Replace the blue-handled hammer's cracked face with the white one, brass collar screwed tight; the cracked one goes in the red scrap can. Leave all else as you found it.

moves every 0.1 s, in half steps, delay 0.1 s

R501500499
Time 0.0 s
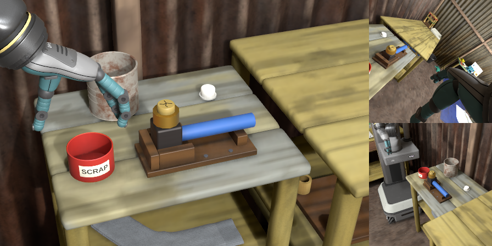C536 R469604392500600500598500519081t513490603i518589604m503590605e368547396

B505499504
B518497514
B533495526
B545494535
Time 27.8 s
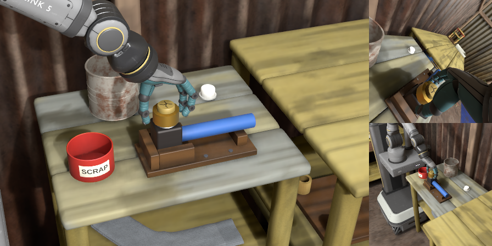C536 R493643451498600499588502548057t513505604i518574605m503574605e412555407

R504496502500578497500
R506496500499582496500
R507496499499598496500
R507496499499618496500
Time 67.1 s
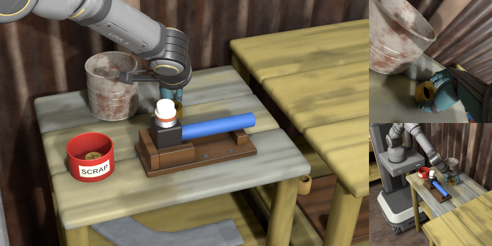C536 R495664484500600500515500599037t512514604i520564606m504563605e443571421

hold
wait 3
R501496499
R501482499500498500500
R500462497500494500500
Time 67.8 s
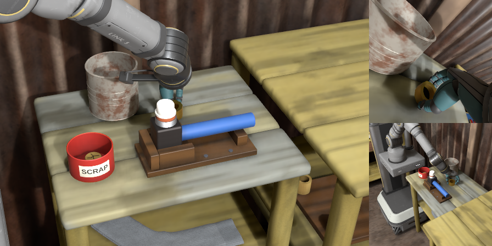C536 R495664485500600500515500599037t512514605i520564606m504562605e443571421

R499434493500486500500
R499408487500474500500
R499392476500466500500
R498386460500460500500
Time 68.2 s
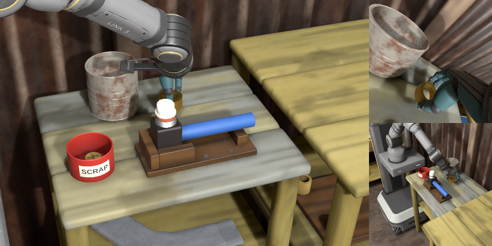C536 R495655484500600500509500600037t512514605i520564606m504562605e440569420

R499392441500458500500
R496400424500458500500
R497416407500456500500
R494432395499456501500
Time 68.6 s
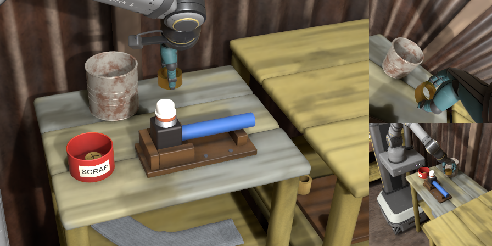C536 R495640478501600500490500599037t512514605i520564606m504562605e437565415

R494456387499458501500
R494478390500460503500
R495500411501468501500
R496516438501472501500
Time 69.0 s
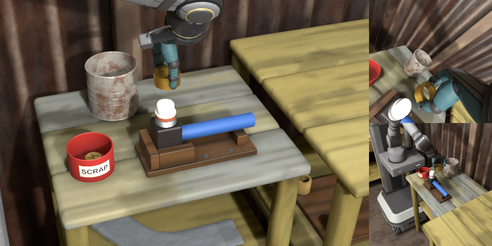C536 R494630460500600500465500594037t512514605i520564606m504562605e435563410

R498518466500472500500
R500512483499464501500
R502504493500444500500
R500500497500422500500
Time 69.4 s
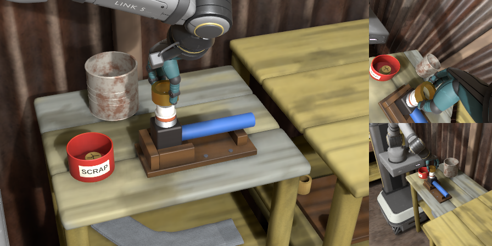C536 R494632452500600500450500586037t512514605i520564606m504562605e437565408

R500500500500408500500
R500500500500404500500
R501500499499418501500
R501500499499436501500
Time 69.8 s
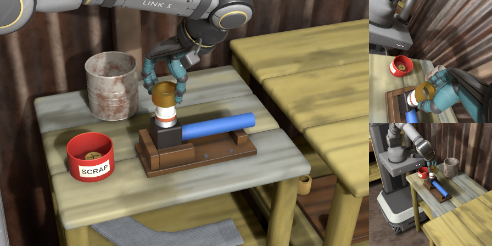C536 R494632452500600500417500556037t512514605i520564606m504562605e446571412

R501498499500460500500
R500498500
hold
hold
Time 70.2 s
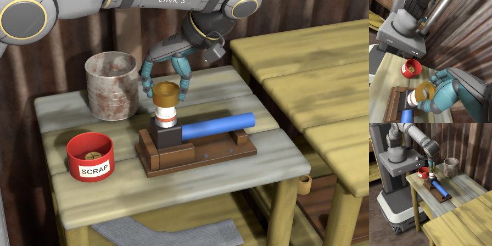C536 R494632452500600500405500530037t512514605i520564606m504562605e449575415

hold
R500502500500494500500
R500506500500486500500
R500510500500476500500
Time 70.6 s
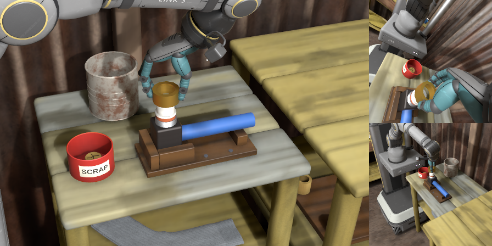C536 R494632452500600500404500528037t512514605i520564606m504562605e449575415

R500516500500466500500
R499518501500456500500
R499522501500452500500
R499522501500450500500
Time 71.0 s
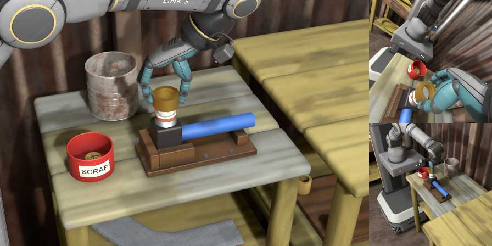C536 R494635452500600500401500513037t512514605i520564606m504562605e451578417

R499522499500448500500
R500522500500448500500t504544480i497474491m501477491e501514527
R499520499500448500500
R500520500500450500500
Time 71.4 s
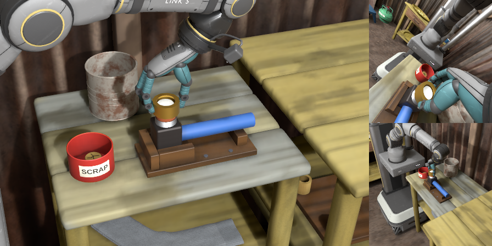C536 R493639452500600500402500481037t511514604i520564605m505563605e452581420

R501522499499454499500
R503524500499462499500
R503526500499472499500t508545481i497477493
R503524500500482500500
